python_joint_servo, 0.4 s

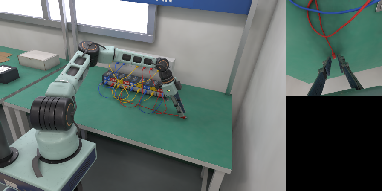R joints -19 77 -77 84 58 53 36, 563 -345 38, 0 -50 -87, 100 -1 0, 26. Torso joints 291. Base. Camera -407 -434 674, 82 26 -50, 34 -94 6
arm.servo_j([-0.334, 1.336, -1.340, 1.472, 1.006, 0.923, 0.629])
arm.gripper.move(0.026)
torso.move(0.291)
base.move(0.000, 0.000, 0.000)

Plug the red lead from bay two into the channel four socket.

arm.servo_j([-0.331, 1.348, -1.322, 1.475, 1.016, 0.903, 0.631])
